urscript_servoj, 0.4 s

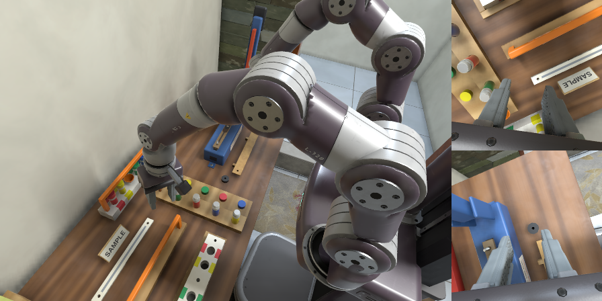R joints 2 14 37 101 -47 33 -48, 411 -291 137, 5 -40 -92, -100 5 -7, 40. L joints 1 17 43 77 -10 43 -23, 474 219 143, 1 12 -99, 49 86 11, 44. Torso joints 675. Base. Camera 208 466 730, 26 -61 -75, -88 -46 8
servoj([0.0376, 0.2425, 0.6460, 1.7664, -0.8140, 0.5769, -0.8322]) # right
rq_move(147) # right
servoj([0.0098, 0.2917, 0.7570, 1.3397, -0.1770, 0.7500, -0.3969]) # left
rq_move(136) # left
set_torso([0.675])
set_base([0.000, 0.000, 0.0000])

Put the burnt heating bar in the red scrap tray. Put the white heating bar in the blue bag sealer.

servoj([-0.1673, 0.4622, 0.5743, 1.5293, -0.8476, 0.8055, -0.8180]) # right
servoj([0.1125, 0.4714, 0.7100, 1.2247, -0.5752, 0.7943, -0.7406]) # left
set_base([0.000, 0.000, -0.0002])
